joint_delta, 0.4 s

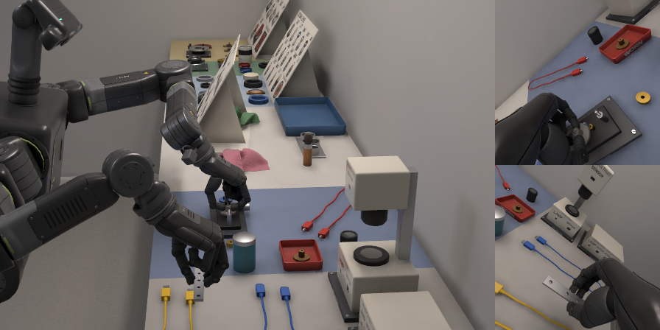R joints 119 99 -87 119 -96 76 -158, 405 -455 127, 0 0 -100, 100 -3 0, 10, tips 15 34 124, 23 59 125, 6 59 125, -10 38 58, -22 41 51. L joints 106 21 -96 113 56 -85 93, 489 0 28, 0 0 -100, -100 4 0, 4, tips 17 -32 107, 19 -56 109, 7 -45 63, -10 -43 56, -22 -42 51. Torso joints 174. Base. Camera 381 -1491 733, 9 93 -37, 99 -10 0

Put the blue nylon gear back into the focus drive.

R500500500500500500500490t502523491i498490497m499488494r500500500l501499500 L526504520500535489486519t499511499i498484499m500500506r500503508l501503507 B500500500
